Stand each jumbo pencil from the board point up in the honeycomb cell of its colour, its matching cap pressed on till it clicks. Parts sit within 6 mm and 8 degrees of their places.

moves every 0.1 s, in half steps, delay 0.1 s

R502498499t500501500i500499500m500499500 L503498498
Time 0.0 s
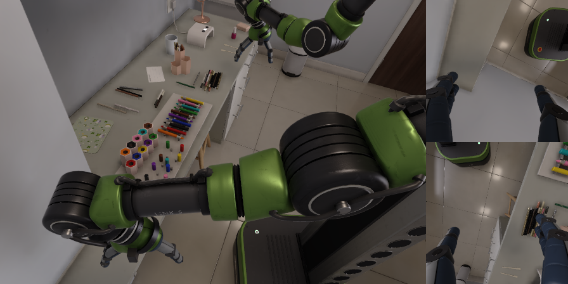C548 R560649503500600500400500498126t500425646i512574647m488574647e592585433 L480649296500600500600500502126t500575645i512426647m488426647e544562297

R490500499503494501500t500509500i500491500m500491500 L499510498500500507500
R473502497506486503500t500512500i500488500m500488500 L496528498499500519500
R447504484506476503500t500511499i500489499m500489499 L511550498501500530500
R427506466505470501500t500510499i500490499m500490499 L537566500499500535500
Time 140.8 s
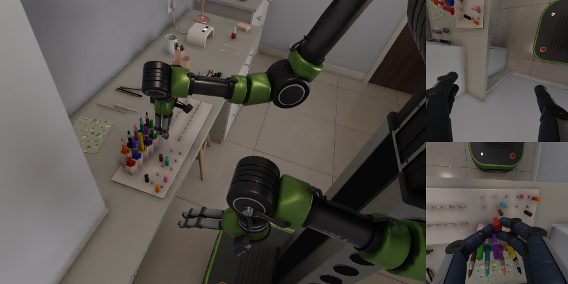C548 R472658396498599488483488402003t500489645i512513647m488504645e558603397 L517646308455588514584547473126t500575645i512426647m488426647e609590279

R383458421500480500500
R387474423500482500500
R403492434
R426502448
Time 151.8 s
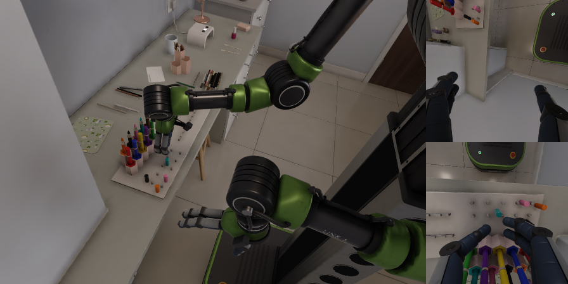C548 R480678393498599488481488403020t500481645i512518646m488518646e561604396 L517646308455588515584547473126t500575645i512426647m488426647e609590279

R501528490
hold
hold
hold
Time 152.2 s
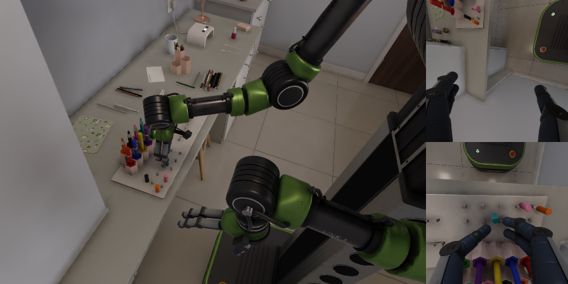C548 R480681392497599488481488403020t500481645i512518646m488518646e560603396 L517646308455588515584547473126t500575645i512426647m488426647e609590279

hold
R501514498
R501528498
R501534498
R500530500t500504500i500497500m500497500
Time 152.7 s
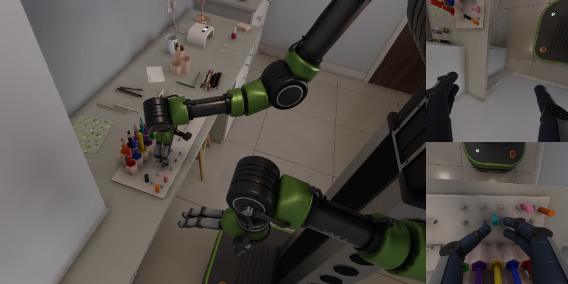C548 R479685391498599488481488403020t500481645i512518646m488518646e559603395 L517646308455588515584547473126t500575645i512426647m488426647e609590279

R502520501i500496500m500496500
R502512501t500504500m500496500
Rt500504500i500496500m500496500
R503502500t500504500i500496500m500496500
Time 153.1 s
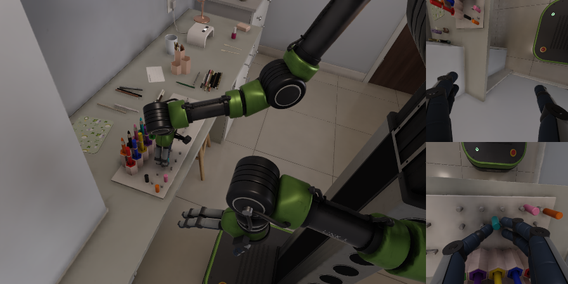C548 R479687391498599488481488403010t500486645i512514646m488513646e558603395 L517646308455588515584547473126t500575645i512426647m488426647e609590279

Rt500504500i500496500m500496500
Rt500499500i500501500m500496500
Rm500496500
Rm500496500
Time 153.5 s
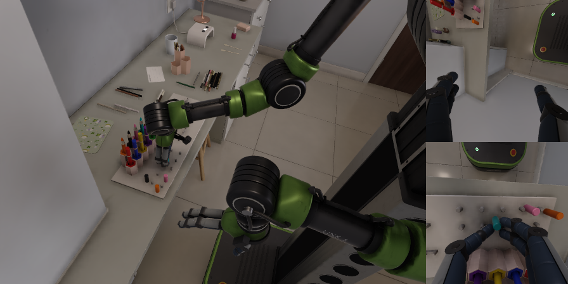C548 R479687391497599488481488403008t500486645i512514647m488509646e558603395 L517646308455588515584547473126t500575645i512426647m488426647e609590279

Rm500495500
Rt500502500i500499500m500500499
R502496501t500503500i500497500m500497500
R502482501t500505500i500495500
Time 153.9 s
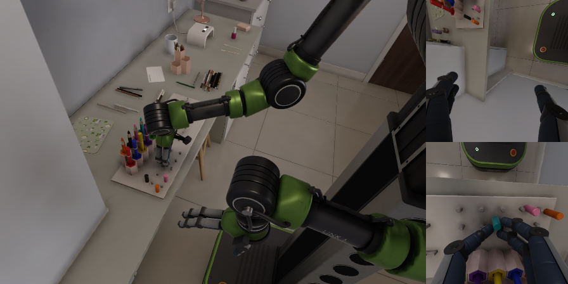C548 R480687391497599488481488403006t500487645i512514647m488506646e558603395 L517646308455588515584547473126t500575645i512426647m488426647e609590279

R500462503t500501499i500499499m500501500
R497434503500498500500t500503498i500497498m500499499
R492408509t500504498i500496498m500499499
R484388515500494500500m500498499
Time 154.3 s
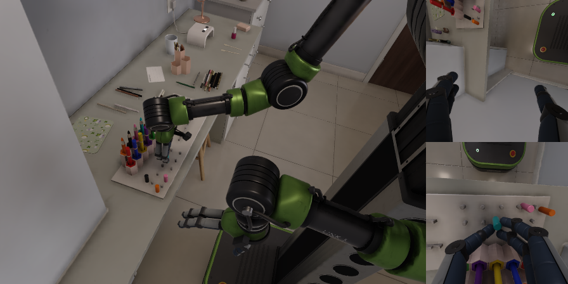C548 R479678392497599488482488402003t500489645i512513646m488505646e560603396 L517646308455588515584547473126t500575645i512426647m488426647e609590279

R475378523500490500500
R463378534500484500500i500495499
R452380543501480498500
R440392554501478498500i500495498m500499500
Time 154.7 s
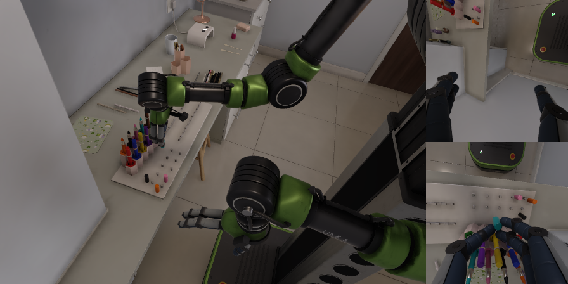C548 R474661396498599488488488401003t500489645i512513647m488504645e558603397 L517646308455588515584547473126t500575645i512426647m488426647e609590279

R431404564500476500500
R423428570500476500500
R421450572500476500500
R431476564
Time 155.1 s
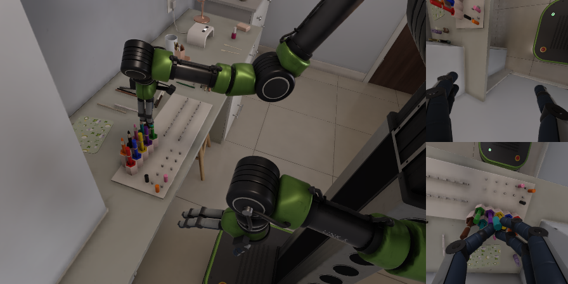C548 R463649406500599487500487401002t500489645i512513646m488503645e548599399 L517646308455588515584547473126t500575645i512426647m488426647e609590279

R444494552502490501500
R465504534
hold
hold
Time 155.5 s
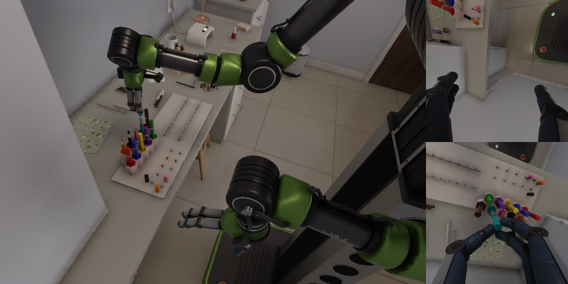C548 R455649413501599488505488401002t500489645i512513646m488503645e542595401 L517646308455588515584547473126t500575645i512426647m488426647e609590279

hold
hold
R502510501
R502524504500498500500
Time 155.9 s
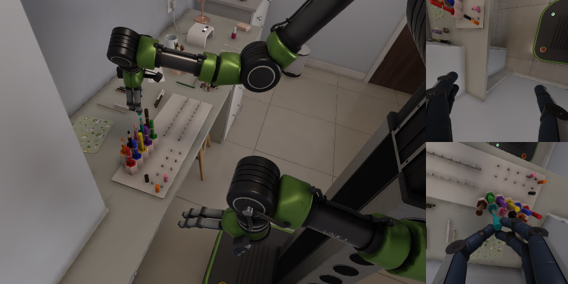C548 R455649413501599488505488401002t500489645i512513646m488503645e542595401 L517646308455588515584547473126t500575645i512426647m488426647e609590279

R502538504
R503546503
R503544503
R503538500i500496499
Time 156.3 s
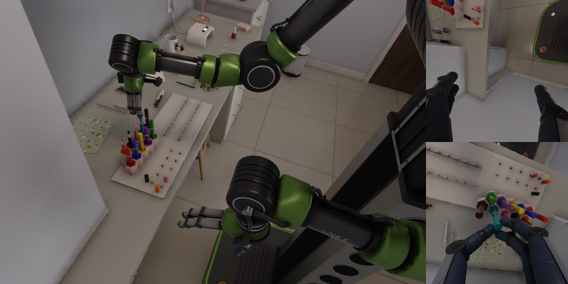C548 R455655413501599488506488401002t500489645i512513646m488503645e542595401 L517646308455588515584547473126t500575645i512426647m488426647e609590279

R503524500t500501500i500499500
Rt500499500i500501500m500501500
R503504500t500498500i500502500m500503500
Rt500496500i500503500m500504500
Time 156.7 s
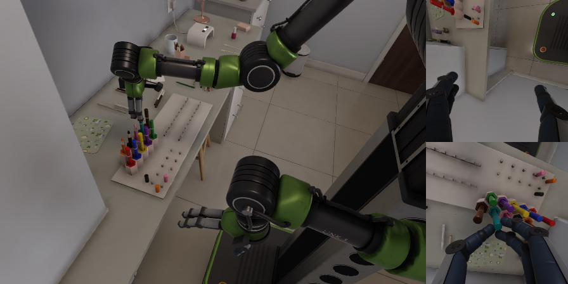C548 R455658413501599488506488401006t500487645i512515647m488504645e542595401 L517646308455588515584547473126t500575645i512426647m488426647e609590279

Rt500496500i500504500m500504500
Ri500502500m500507501
Ri500499500m500508501
Rt500499500m500507501
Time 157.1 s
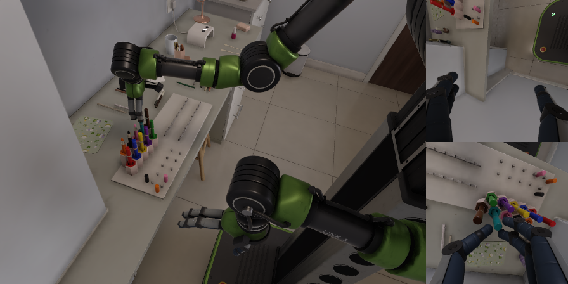C548 R455659413501599488506488401013t500484645i512517647m488511646e542595401 L517646308455588515584547473126t500575645i512426647m488426647e609590279

Rm500505501
hold
hold
R508484497
R518470489500502500500t500497500i500502500m500503500
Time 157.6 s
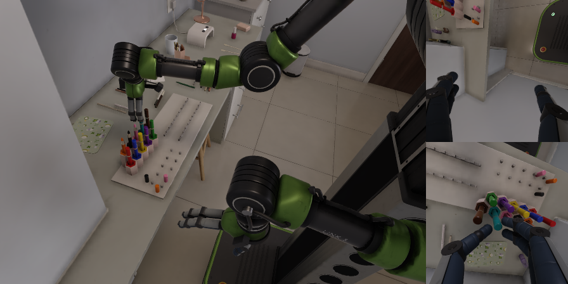C548 R455659413501599488506488401015t500483645i512516647m488515647e542595401 L517646308455588515584547473126t500575645i512426647m488426647e609590279

R536466465500510500500
R554472441500518500500
R565498416500524500500
R571524403500528500500
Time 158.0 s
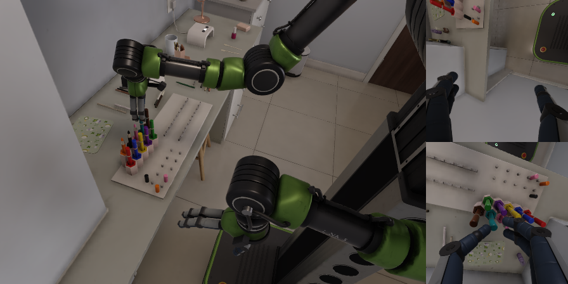C548 R462654406500599488499488401020t500481645i512518647m488518647e548598399 L517646308455588514584547473126t500575645i512426647m488426647e609590279

R570548396498528499500
R567562396498528499500
R563574398498528499500
R560582401500526500500
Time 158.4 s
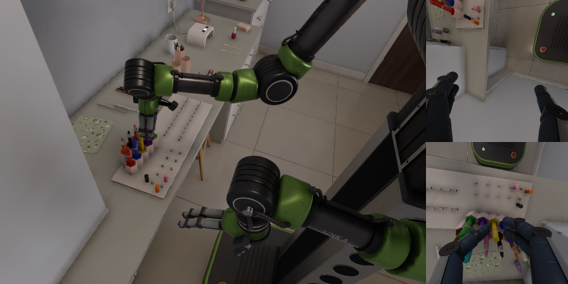C548 R470661392498599488486488402021t500481645i512518647m488518647e555601395 L517646308455588515584547473126t500575645i512426647m488426647e609590279

R553586409500526500500
R548586420500524500500
R537578439
R527564457
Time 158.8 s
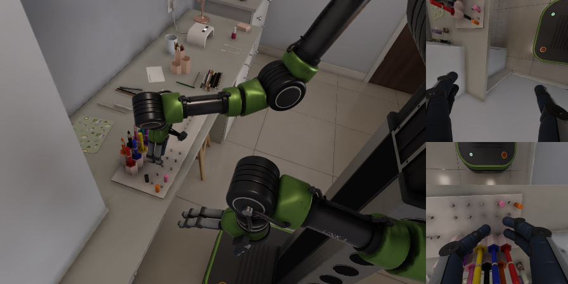C548 R478674379497599489473488405021t500481645i512518647m488518647e557602391 L517646308455588515584547473126t500575645i512426647m488426647e609590279

R515542476497506500500
hold
hold
R503502500500500500500
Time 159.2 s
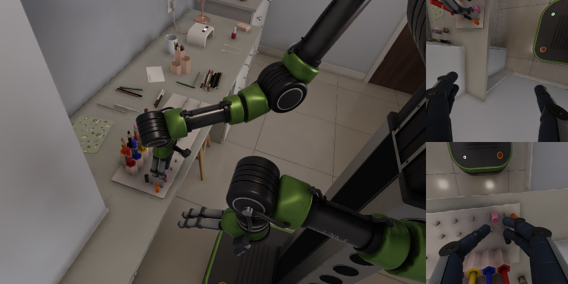C548 R481681374496599488469488406021t500481645i512518647m488518647e557601390 L517646308455588515584547473126t500575645i512426647m488426647e609590279

hold
hold
R501516498
R501530498
R501536498
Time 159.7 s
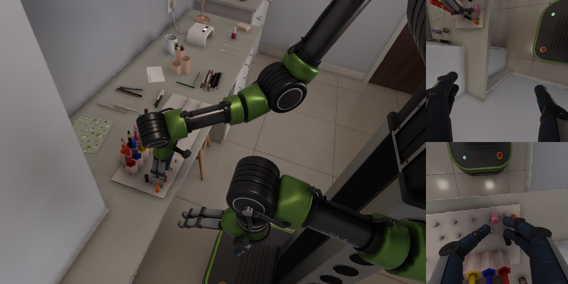C548 R481682374496599488469488406021t500481645i512518647m488518647e556601390 L517646308455588515584547473126t500575645i512426647m488426647e609590279

R502532501t500503500i500495500m500496500
R502520501t500504500m500495500
R502512501t500504500i500494500m500495500
Rt500504500i500494500m500495500
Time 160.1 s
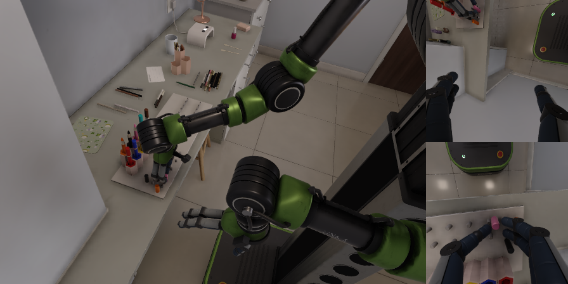C548 R481687374497599488469488406014t500483645i512514647m488515647e554600389 L517646308455588515584547473126t500575645i512426647m488426647e609590279

Rt500504500i500494500m500495500
Rt500502501i500497500m500495500
Rt500499500i500500499m500495500
Rm500495500
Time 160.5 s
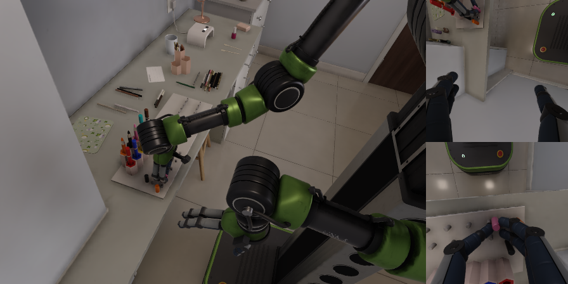C548 R480687374496599488469488406008t500486646i512511648m488509647e554600389 L517646308455588515584547473126t500575645i512426647m488426647e609590279

Rt500504498i500496498m500499499
Rt500508498i500493498m500498498
Rt500507498
R503496500i500493498
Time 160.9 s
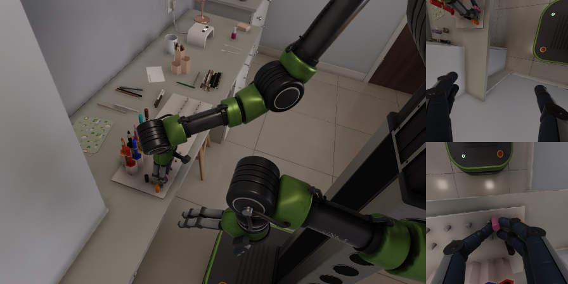C548 R480687374496599488469488406004t500488645i512511647m488505645e554600389 L517646308455588515584547473126t500575645i512426647m488426647e609590279

R502480501t500504499
R500458503i500492497
R493424508500498500500
R487398515500494500500
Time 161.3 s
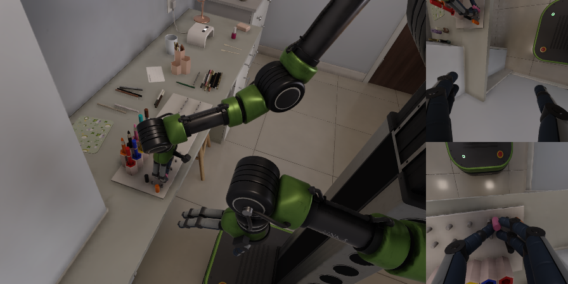C548 R480684374496599489469488406004t500488645i512511647m488505645e556601390 L517646308455588515584547473126t500575645i512426647m488426647e609590279

R476378527500488500500
R466372539500480500500
R451374556500474500500
R439382566500470500500
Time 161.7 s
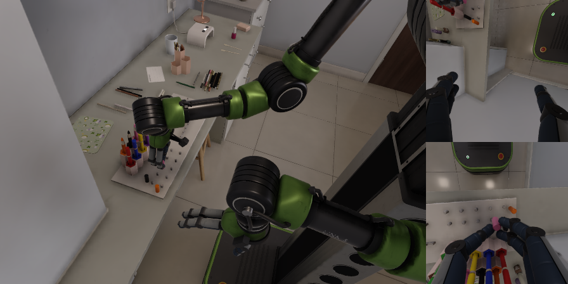C548 R475664379497599488478488403004t500488645i512511647m488505645e556601392 L517646308455588515584547473126t500575645i512426647m488426647e609590279

R427398580500468500500
R418414588502466501500
R413438597502466501500
R413460597502468501500
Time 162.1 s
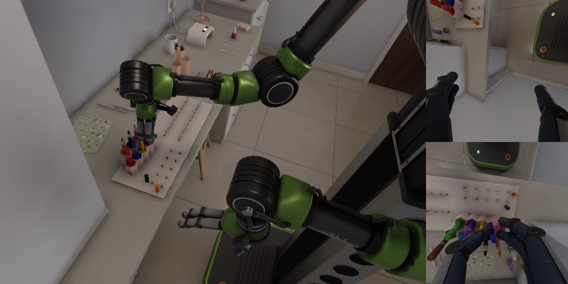C548 R463650392499599488495488401004t500488645i512511647m488505645e548598394 L517646308455588515584547473126t500575645i512426647m488426647e609590279

R424482585502476501500
R439498566
R463504542
hold
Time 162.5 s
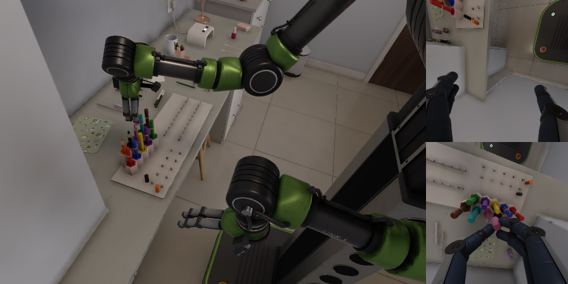C548 R453649403501599488505488401004t500488645i512511647m488505645e540594398 L517646308455588515584547473126t500575645i512426647m488426647e609590279

hold
hold
R502498501500500500500
hold
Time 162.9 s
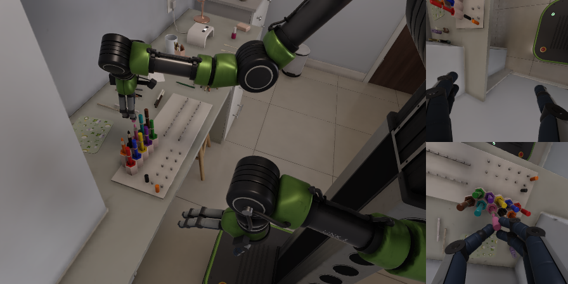C548 R452649404500599488505488401004t500488645i512511647m488505645e539593398 L517646308455588515584547473126t500575645i512426647m488426647e609590279

hold
R502510501
R502522501
R502538501
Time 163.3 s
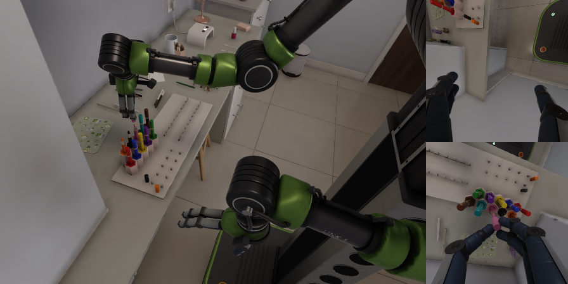C548 R452649404501599488505488401004t500488645i512511647m488505645e539593398 L517646308455588515584547473126t500575645i512426647m488426647e609590279

R502546501
R502544501
R502538501t500503499i500494498
R502524501t500501499i500498499
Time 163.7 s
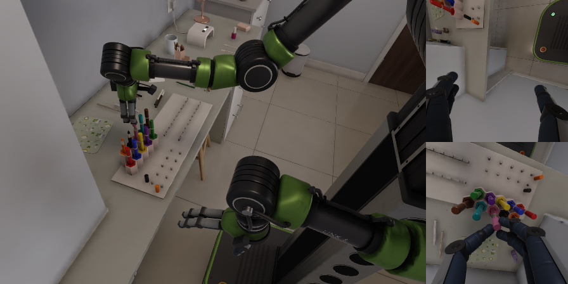C548 R452657405501599488505488401004t500487645i512511647m488505645e538593398 L517646308455588515584547473126t500575645i512426647m488426647e609590279

Rt500499500i500501500m500501500
R503504500t500498500i500502500m500503500
Rt500497500i500503500m500504500
Rt500496500i500504500m500505500
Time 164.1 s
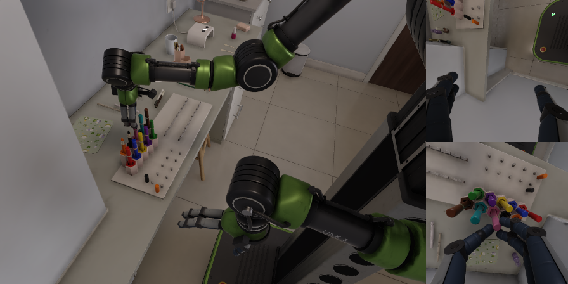C548 R452658405501599488505488401007t500486645i512513647m488507645e538593398 L517646308455588515584547473126t500575645i512426647m488426647e609590279

Ri500504500m500505501
Rt500499500m500506501
Ri500501499m500505501
Ri500500499
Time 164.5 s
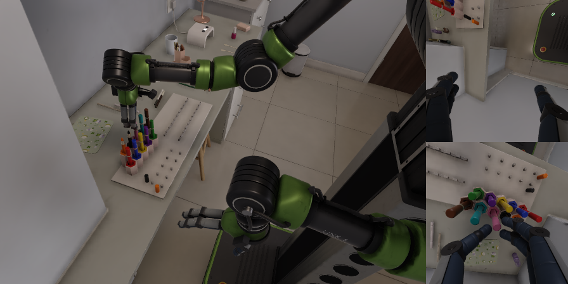C548 R452659405501599488505488401015t500483645i512517647m488513646e538593398 L517646308455588515584547473126t500575645i512426647m488426647e609590279

Rm500502501
Ri500499500
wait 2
R503482500
R505466494t500498500i500502500m500502500
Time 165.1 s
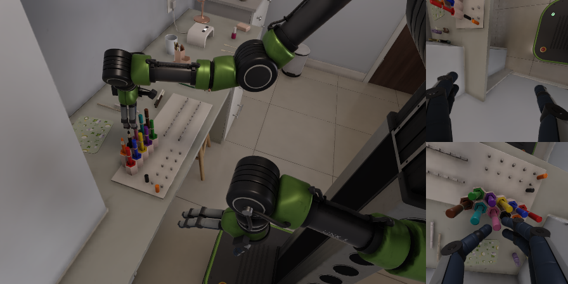C548 R452658405501599488505488401016t500483645i512516647m488516647e538593398 L517646308455588515584547473126t500575645i512426647m488426647e609590279

R517452475500504500500
R531452453500506500500m500502500
R543478429500508500500
R551512412500510500500
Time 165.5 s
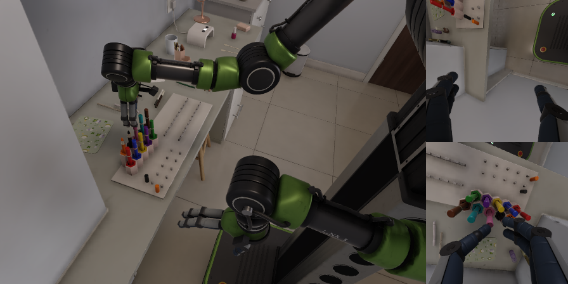C548 R455652399500599488503488401020t500481645i512518647m488518647e542595396 L517646308455588514584547473126t500575645i512426647m488426647e609590279

R552546404500510500500
R550570406498512499500
R542586412498510499500
R537596418498510499500
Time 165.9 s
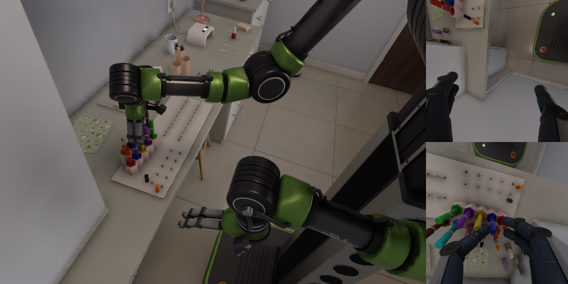C548 R463662383500599488497488401020t500481645i512518647m488518647e546597392 L517646308455588515584547473126t500575645i512426647m488426647e609590279

R528600429500508500500
R519598439
R508586457499504502500
R501568472
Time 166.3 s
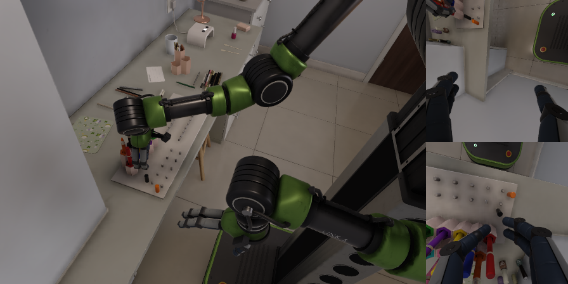C548 R465676375500599488494488401020t500481645i512518647m488518647e544595387 L517646308455588515584547473126t500575645i512426647m488426647e609590279

R499544483499502502500
hold
R500508497
hold
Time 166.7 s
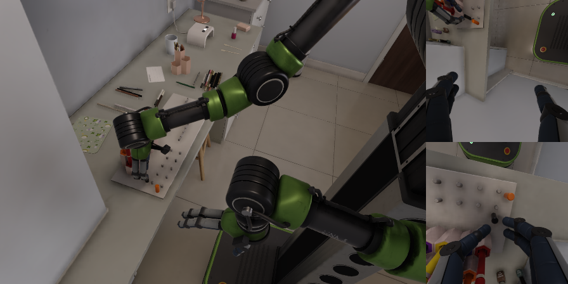C548 R465681373499599488493488401020t500481645i512518647m488518647e541593386 L517646308455588515584547473126t500575645i512426647m488426647e609590279

hold
hold
R502514501
R502530501
R502536501
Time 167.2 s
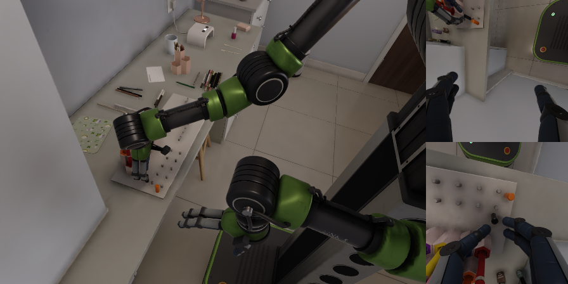C548 R465684373499599488493488401020t500481645i512518647m488518647e540593386 L517646308455588515584547473126t500575645i512426647m488426647e609590279

R502530501t500504500i500496500m500495500
R502520501t500505500i500495500
Rt500505500i500495500m500494500
Rt500505500i500495500m500494500
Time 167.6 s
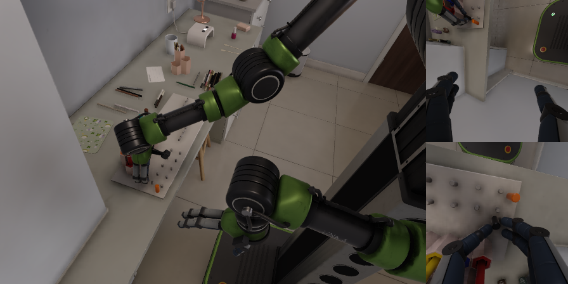C548 R465687373499599488493488401010t500486645i512513647m488512647e538591385 L517646308455588515584547473126t500575645i512426647m488426647e609590279

Rt500505500i500495500m500494500
Rt500500499i500499500m500494500
Rt500501499i500498499m500497499
Rt500504498i500496498
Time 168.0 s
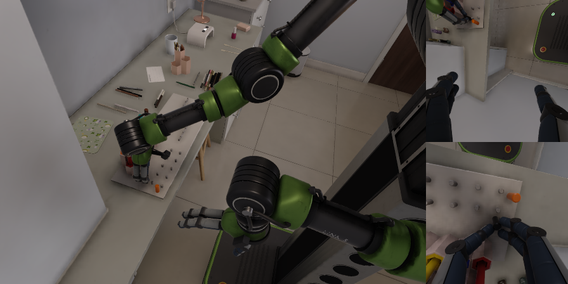C548 R465687373499599488493488401006t500487645i512512647m488507646e538591385 L517646308455588515584547473126t500575645i512426647m488426647e609590279

Rt500507498i500494498m500498498
hold
hold
R502478501t500504499i500493498
